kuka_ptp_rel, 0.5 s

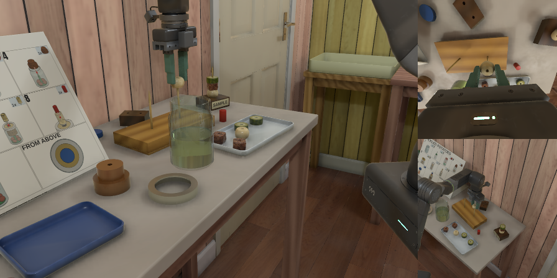R joints 24 45 58 0 77 16, 590 -310 137, 0 0 -100, -64 -77 0, 34. Torso joints 435. Camera 551 628 340, -4 -93 -37, -100 5 -2

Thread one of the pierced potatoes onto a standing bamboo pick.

PTP_REL {A1 -0.01, A2 3.29, A3 4.55, A4 0.00, A5 -7.83, A6 -0.02}
GRIP(30.1)
